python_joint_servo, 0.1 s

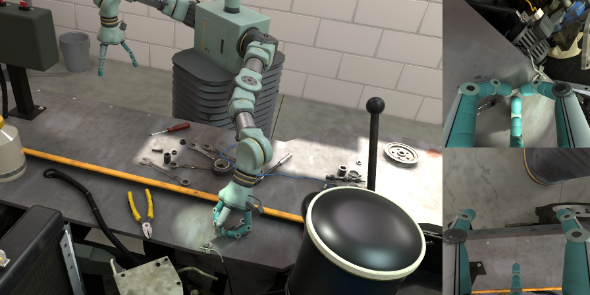R joints 113 25 -97 90 -107 114 117, 507 -107 122, 0 0 -100, 0 100 0, 142, tips 0 -82 147, 71 41 147, -71 41 147. L joints 92 30 101 28 79 75 -68, 633 681 -14, 48 15 -86, 83 25 51, 15, tips 0 15 132, 14 -8 133, -14 -8 132. Torso joints 176. Camera 1146 1161 796, -56 -57 -60, -75 65 9
right.servo_j([1.975, 0.439, -1.685, 1.571, -1.870, 1.998, 2.034])
right.gripper.move(0.142)
right.move_thumb(0.000, -0.082, 0.147)
right.move_index(0.071, 0.041, 0.147)
right.move_middle(-0.071, 0.041, 0.147)
left.servo_j([1.610, 0.526, 1.766, 0.494, 1.381, 1.305, -1.185])
left.gripper.move(0.015)
left.move_thumb(0.000, 0.015, 0.132)
left.move_index(0.014, -0.008, 0.133)
left.move_middle(-0.014, -0.008, 0.132)
torso.move(0.176)

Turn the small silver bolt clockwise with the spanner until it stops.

left.servo_j([1.609, 0.527, 1.767, 0.493, 1.383, 1.304, -1.185])
left.gripper.move(0.007)
left.move_thumb(0.000, 0.011, 0.132)
left.move_index(0.010, -0.006, 0.133)
left.move_middle(-0.010, -0.006, 0.132)
